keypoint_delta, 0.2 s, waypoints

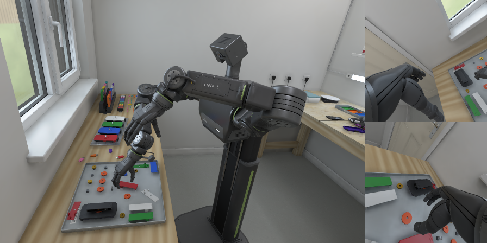R -196 646 732, 0 100 0, -76 0 -65, 51, tips 13 9 105, 20 72 105, 5 72 105, -8 33 55, -18 33 50. L -94 327 581, 0 100 0, 90 0 43, 81, tips 13 10 103, 18 -89 104, 3 -90 105, -11 -90 102, -24 -88 86. Base. Camera 1525, 3 42 91, 100 -8 0

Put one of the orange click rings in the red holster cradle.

R451479545497500497506500504t500502500i500498500m500497500r500500500l500500500 L500500501499500499499500499 B500500500
